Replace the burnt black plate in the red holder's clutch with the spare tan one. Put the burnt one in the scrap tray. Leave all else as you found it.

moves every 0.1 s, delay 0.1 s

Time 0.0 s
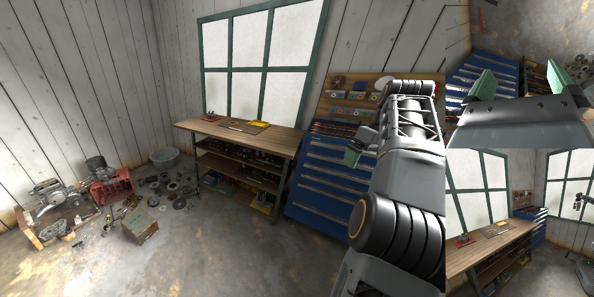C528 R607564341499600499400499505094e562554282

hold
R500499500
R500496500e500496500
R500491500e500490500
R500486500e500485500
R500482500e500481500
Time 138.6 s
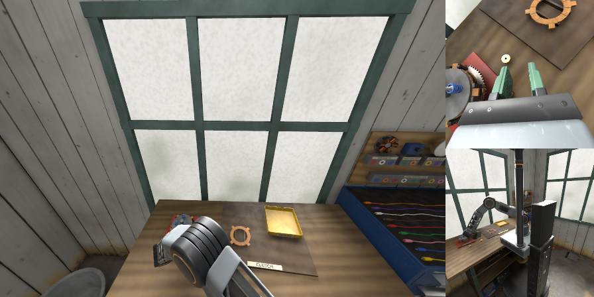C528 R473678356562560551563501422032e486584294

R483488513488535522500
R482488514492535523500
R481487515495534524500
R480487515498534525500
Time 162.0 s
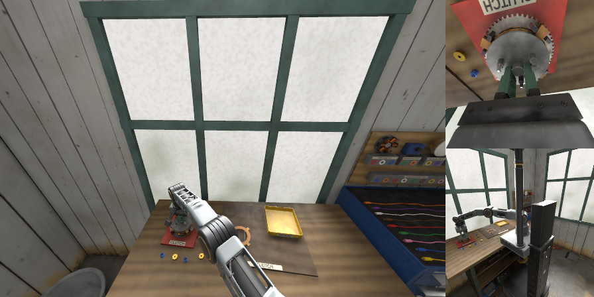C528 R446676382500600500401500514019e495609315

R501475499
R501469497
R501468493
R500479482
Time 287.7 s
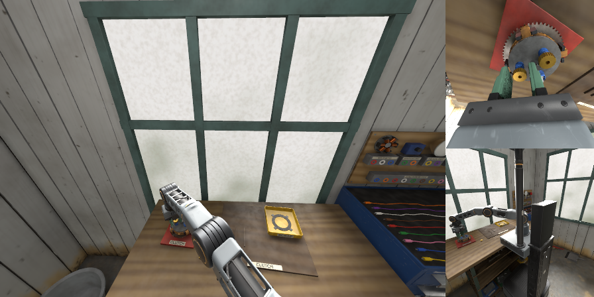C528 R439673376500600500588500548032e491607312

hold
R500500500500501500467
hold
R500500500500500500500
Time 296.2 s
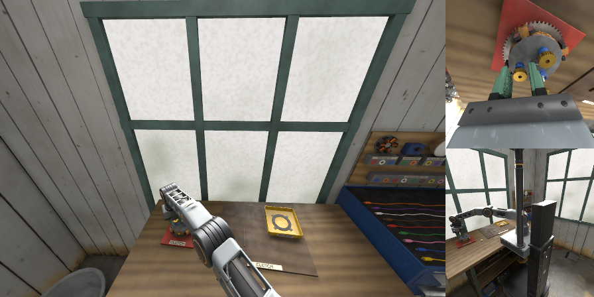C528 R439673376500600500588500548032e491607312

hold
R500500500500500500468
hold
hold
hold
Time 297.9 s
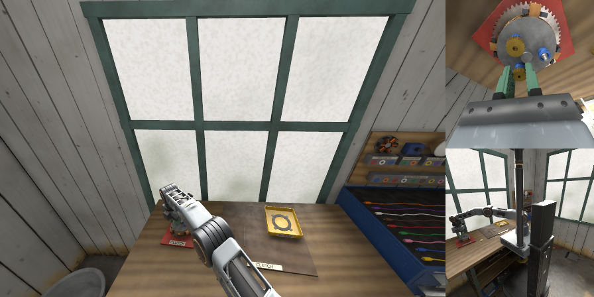C528 R439673376501600500577500436022e491607312

R500500500500558501500
R500500500500558501500
R500500500500558501500
R500500500500558501500
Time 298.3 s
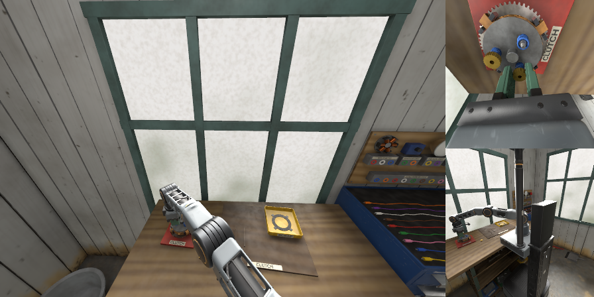C528 R439673376500600500504500400022e491607312

R500500500500558500500
R500500500500558500500
R500500500500558500500
R500500500500558501500
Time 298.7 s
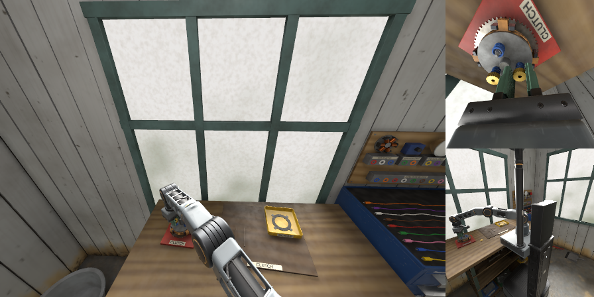C528 R439673376500600500422500438022e491607312

R500500500500558501500
R500500500500558501500
R500500500500558501500
R500500500500558501500
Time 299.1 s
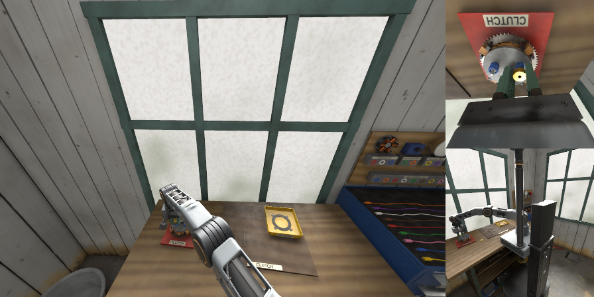C528 R439673376501600500401501516022e491607312

R500500500500558501500
R500500500500558501500
R500500500500558501500
R500500500500558501500
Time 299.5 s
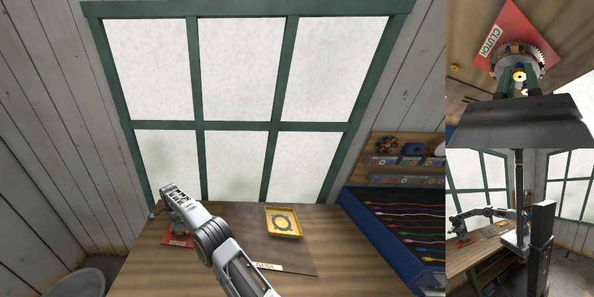C528 R439673376501600500437501578022e491607312

R500500500500558501500
R500500500500558501500
R500500500500556501500
R500500500500547501500
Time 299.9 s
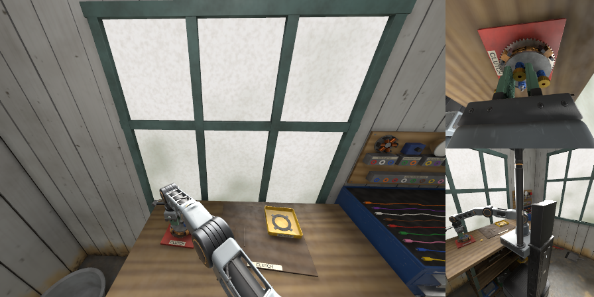C528 R439673376500600500516500599022e491607312

R500500500500535500500
R500500500500519500500
hold
hold
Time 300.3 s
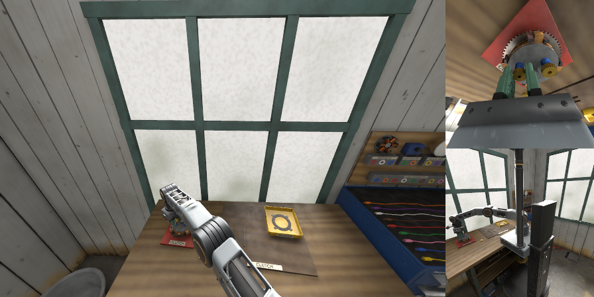C528 R439673376500600500563500578022e491607312

R500500500500500500510
hold
hold
hold
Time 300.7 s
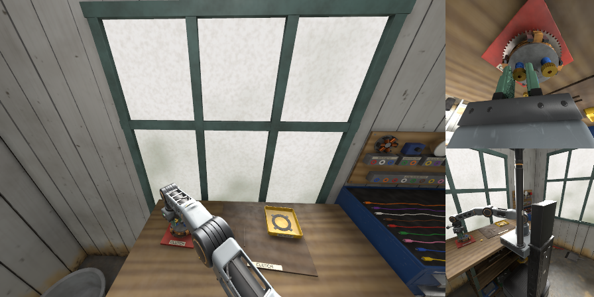C528 R439673376500600500563500577027e491607312

R500500500500498500500
R500499500500488500500
R500499500500475500500
R500500500500462500500
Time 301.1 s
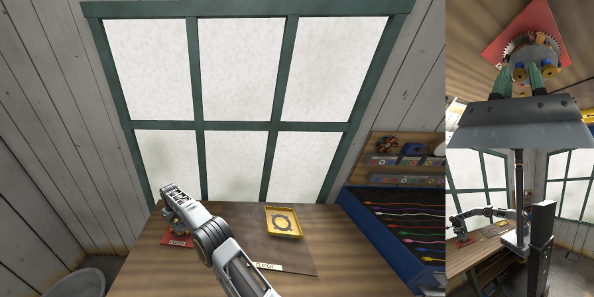C528 R439673376500600500554500584032e491607312

R500500500500453500500
R501500500501448500500
R501500500501447500500
R500500500500447499500
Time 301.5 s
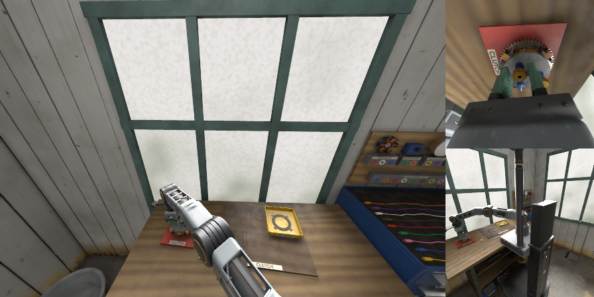C528 R439673376500600500480500598032e492606312

R500500501500447499500
R500500500500447500500
R501499500500448500500
R500499500500458500500
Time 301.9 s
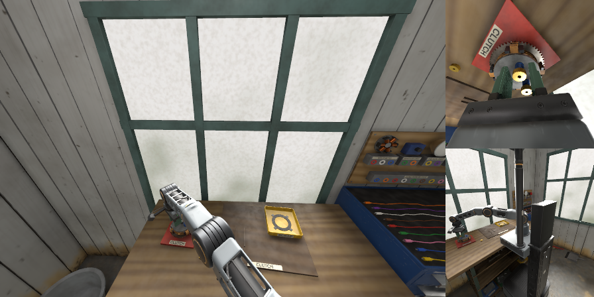C528 R439673376500600500423500564032e491607312

R500500500500470500500
R500501500500484500500
R500500500500494500500
hold
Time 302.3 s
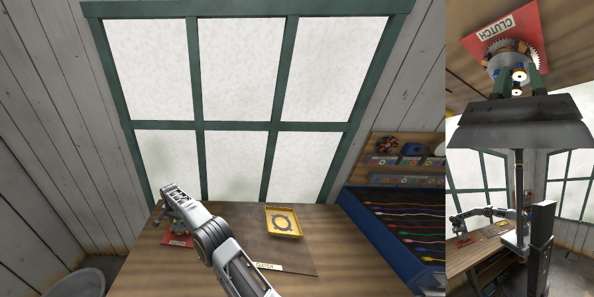C528 R439673377500600500405500531032e491607312

hold
R500500500500500500467
hold
hold
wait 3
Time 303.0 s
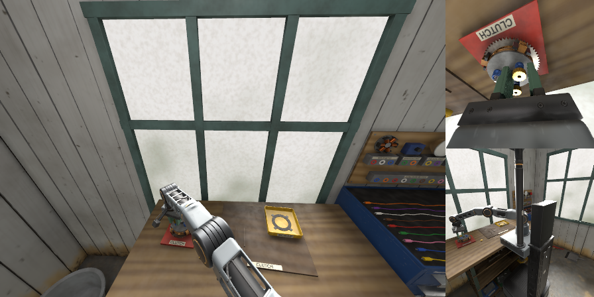C528 R439673377500600500405500531023e491607312

R500500500500502500500
R500500500500512500500
R500500500500525500500
R500500500500539500500
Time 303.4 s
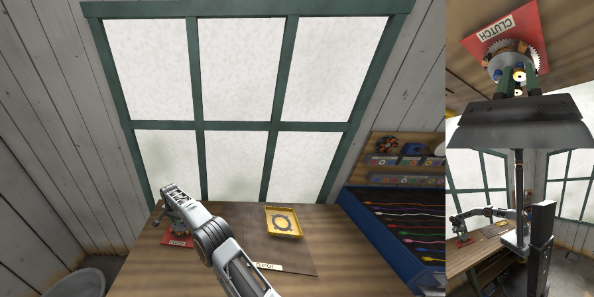C528 R439673376500600500407500537022e491607312

R500500500500548500500
R500500500500552500500
R500500500500553501500
R500500500500553501500
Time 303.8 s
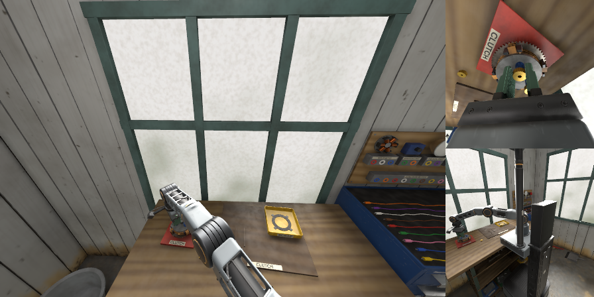C528 R439673376500600500448500585022e491607312

R500500500500553501500
R500500500500553501500
R500500500500552501500
R500500500500543500500
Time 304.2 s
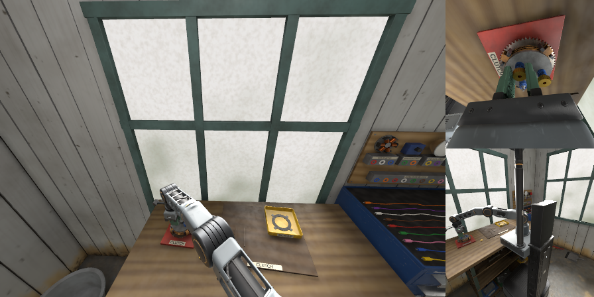C528 R439673376500600500521500598022e491606312

R500500500500531500500
R500500501500517500500
R500500501500507500500
hold
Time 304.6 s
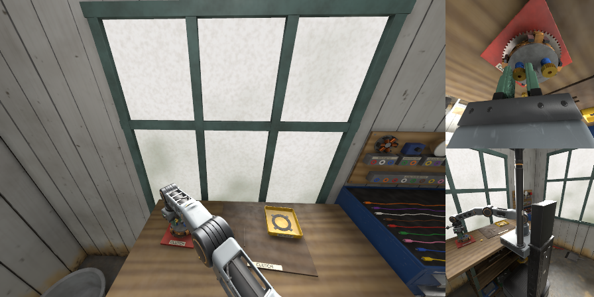C528 R439673376500600500562500578022e491607312

hold
R500500500500501500510
hold
hold
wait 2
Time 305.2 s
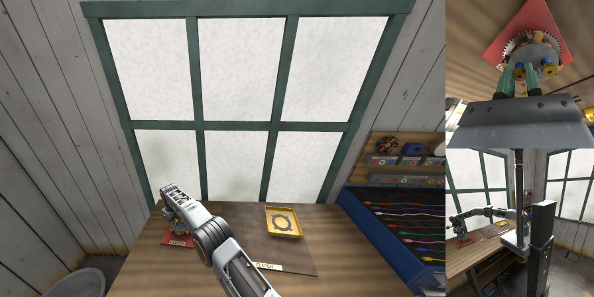C528 R439673376500600500563500578025e491607312

hold
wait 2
R500493500
R501486499500498500500
R505480496500488500500
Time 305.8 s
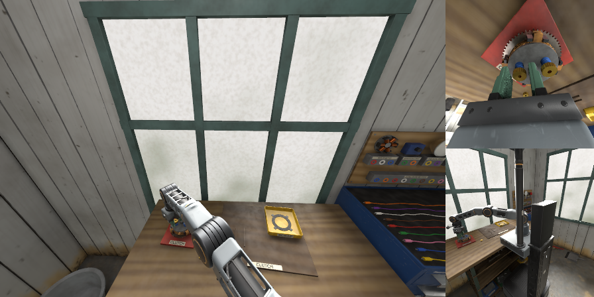C528 R439673376500600500563500577032e491606312

R511480491500476500500
R517488486500462500500
R521498482500451500500
R523504480500445500500
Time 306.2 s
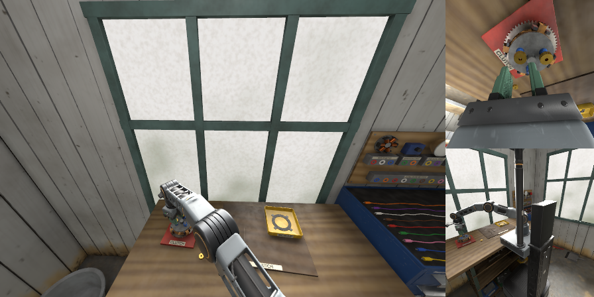C528 R443666373500600500535500594032e494594309

R524506479500444500500
R525508478500444499500
R525510479500444499500
R524511479500444499500
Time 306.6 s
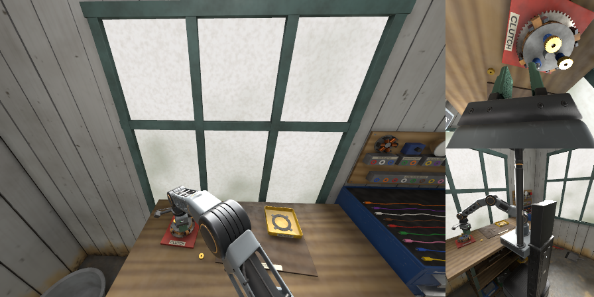C528 R452668364500600500458500591032e500580305

R524512479500444499500
R524513479500443499500
R524514479500443499500
R524515479500444500500
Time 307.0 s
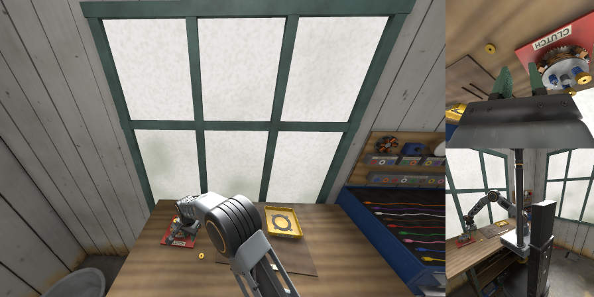C528 R464674354500600500402500522032e505572300

R524516480500445500500
R521521482500451499500
R516526486500461499500
R509524492500477499500
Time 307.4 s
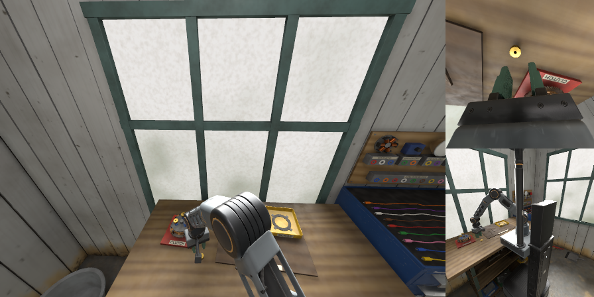C528 R472680347500600500410500456032e507569299

R504517497500491500500
R502509499500498500500
hold
hold
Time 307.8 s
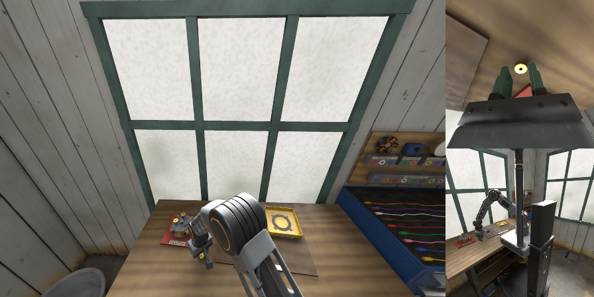C528 R475688344500600500421500438032e506572301

hold
hold
R499504500
R498509499
R499512499
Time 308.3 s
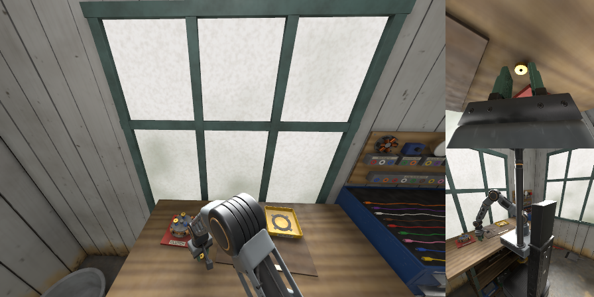C528 R475689344500600500421500438032e505572302

R500511500
hold
R500502500
hold
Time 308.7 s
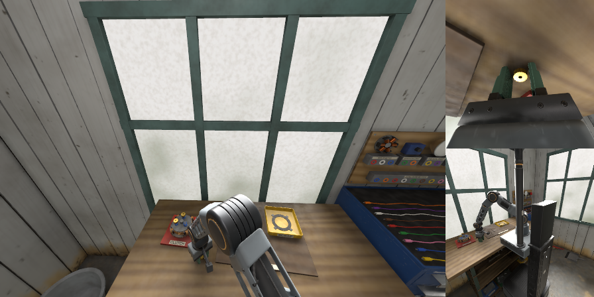C528 R474693344500600500421500439032e504575303

hold
R500500500500500500468
hold
hold
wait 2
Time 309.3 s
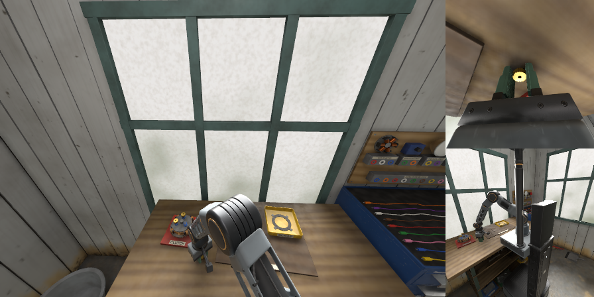C528 R474693344500600500421500439022e504575303

hold
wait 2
R499492501500497500500
R498484503500492500500
R493477509500475500500
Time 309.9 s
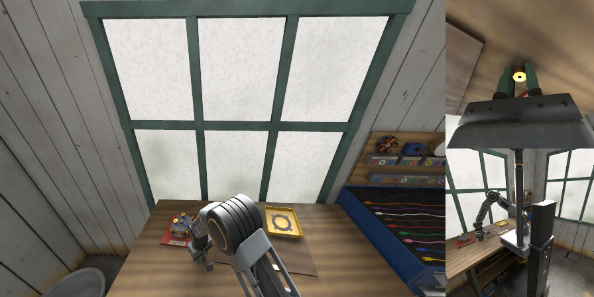C528 R474691344500600500423500436022e504574303

R488475516500458499500
R484476520500447499500
R483480521500442500500
R483482521500440500500
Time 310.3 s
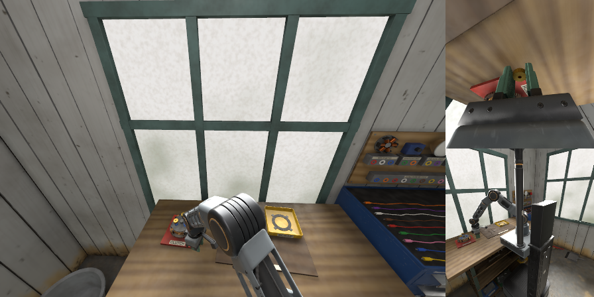C528 R469681351500600500474500403022e505573301

R484483521500440500500
R484483521500440500500
R483483521501440500500
R483482522501440500500
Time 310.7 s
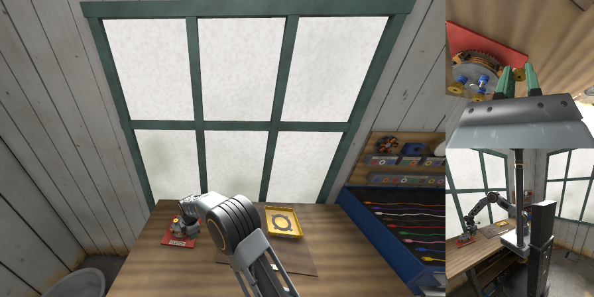C528 R462674360500600500557500418022e504576303

R483483521501440499500
R483483521500440500500
R484485520500442500500
R486492519500448500500
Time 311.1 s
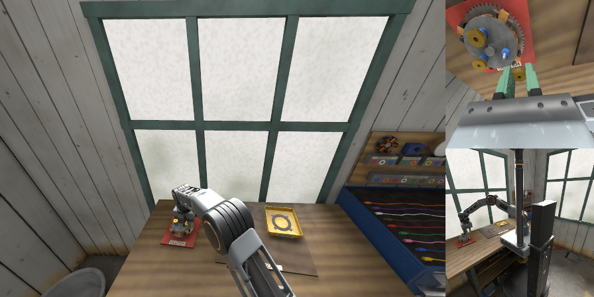C528 R455667369500600500599500490022e501581306

R488502515501456500500
R492510510501472500500
R497513504500487500500
R500509501500496500500
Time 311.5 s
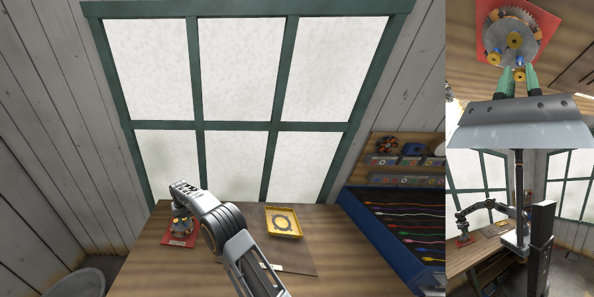C528 R451669375500600500591500542022e498590310

R500503500
hold
hold
hold
R500504500
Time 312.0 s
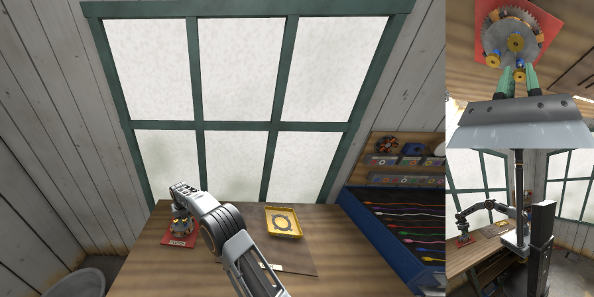C528 R451670375500600500590500543022e498591310

R500508499
R500510499
R500508500
R500505500
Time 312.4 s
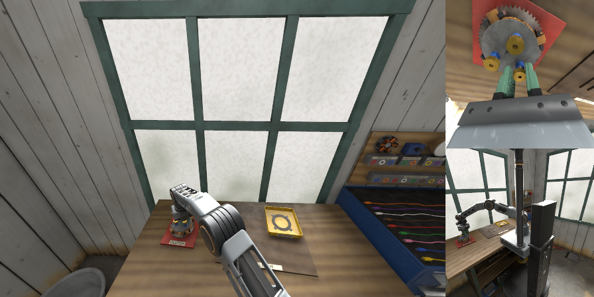C528 R451673375500600500590500543022e497592311

hold
hold
R500502499500514500500
R500502499500529500500
R500502499500543501500
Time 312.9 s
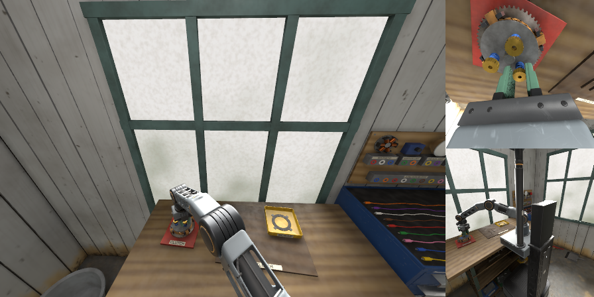C528 R451673375500600500593500537022e497592311

R500503499500552501500
R500503499499558501500
R500503499499559501500
R500502499499559501500
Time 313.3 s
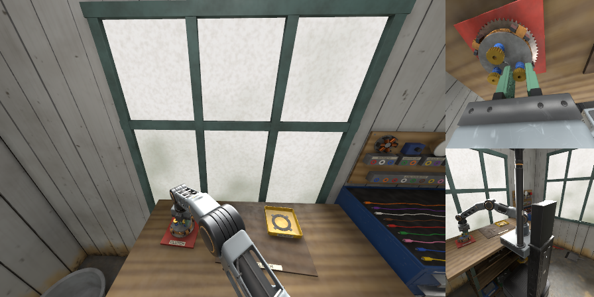C528 R451673375500600501595500469022e497592311

R500502499499558501500
R500502499500558501500
R500502499500559501500
R500502499500559501500
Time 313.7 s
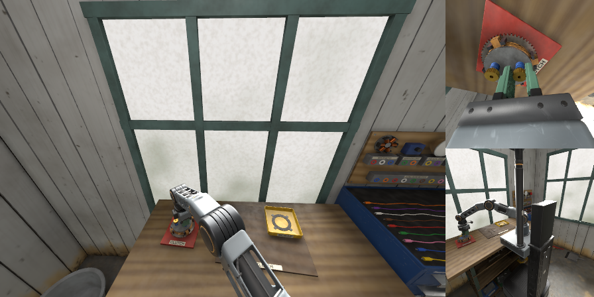C528 R451673375500600500541500409022e497592311

R500502499500558501500
R500502499500559501500
R500502499500559501500
R500502499499559501500
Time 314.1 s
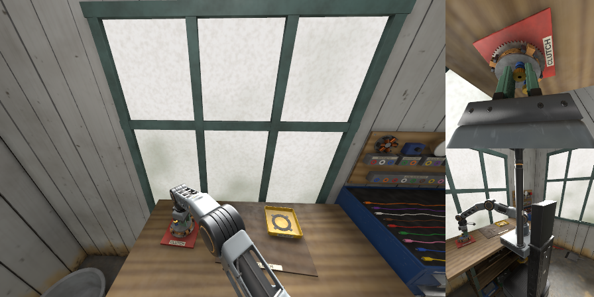C528 R451673375500600500459500409022e497592311

R500502499499558501500
R500502499499558501500
R500502499499559501500
R500502499499559501500
